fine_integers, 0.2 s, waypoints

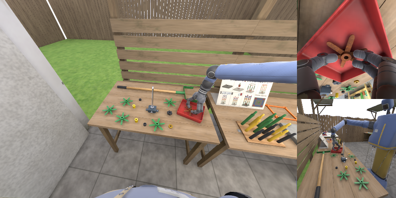R 712 -362 21, -19 26 -95, -94 -34 9, 39, tips 0 -35 158, 15 27 159, -15 27 160. Base. Head 1 43. Camera 139 -5 689, 73 2 -68, 2 -100 0
71245,-36158,2138,-24425,17429,4729,3921,0,-3488,15821,1517,2670,15935,-1517,2697,16045,0,0,0,218,7503

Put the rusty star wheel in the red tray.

71142,-36151,2769,-24420,17425,4752,5107,0,-3991,15939,1517,3770,15935,-1517,3052,16003,1,-1,3,198,7511
